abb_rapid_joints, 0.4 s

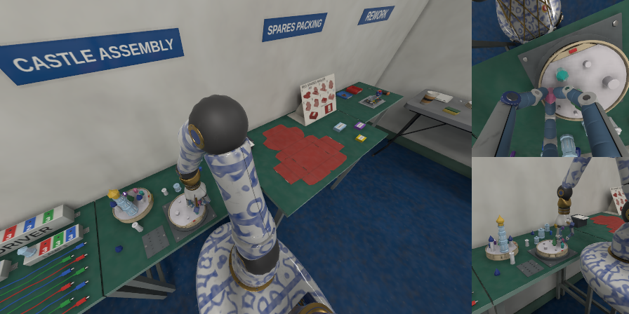R joints -1 18 9 134 -6 29 -25, 380 51 67, 0 0 -100, 77 64 0, 11, tips 0 -13 145, 11 7 145, -12 7 145. Torso joints 515. Base. Camera 5 106 739, 56 -39 -73, -57 -82 0
MoveAbsJ [-0.8,17.9,9.0,133.7,-5.6,28.7,-25.4], vmax, fine, tool0;
g_MoveTo 10.5;
Set_thumb [0.0,-12.7,144.8];
Set_index [11.4,6.9,144.8];
Set_middle [-11.9,6.9,144.6];
Set_torso [515.1];
Set_base [0.0,0.0,0.0];

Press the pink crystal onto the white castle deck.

MoveAbsJ [-1.3,19.8,8.5,133.9,-6.3,26.7,-24.7], vmax, fine, tool0;
g_MoveTo 42.1;
Set_thumb [0.0,22.0,117.2];
Set_index [-27.9,-17.8,102.8];
Set_middle [28.3,-16.0,102.0];
Set_base [-0.1,0.0,0.0];
